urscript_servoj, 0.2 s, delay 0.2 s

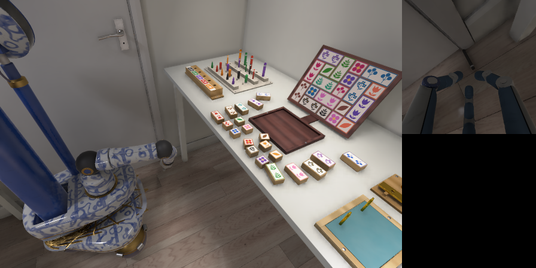R joints 12 87 33 97 65 5 -9, 445 277 113, 1 62 -79, 44 -71 -55, 27, tips 0 -22 147, 18 10 147, -18 11 147. Torso joints 37. Base. Camera 273 -794 1312, 31 69 -65, 91 -42 -2
servoj([0.2053, 1.5210, 0.5773, 1.6887, 1.1329, 0.0909, -0.1646])
rq_move(207)
set_thumb([0.000, -0.022, 0.147])
set_index([0.018, 0.010, 0.147])
set_middle([-0.018, 0.011, 0.147])
set_torso([0.037])
set_base([0.000, 0.000, 0.0000])

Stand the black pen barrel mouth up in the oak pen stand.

servoj([0.1658, 1.6028, 0.5153, 1.5788, 1.2778, 0.2452, -0.0140])
set_base([0.000, 0.000, -0.0001])
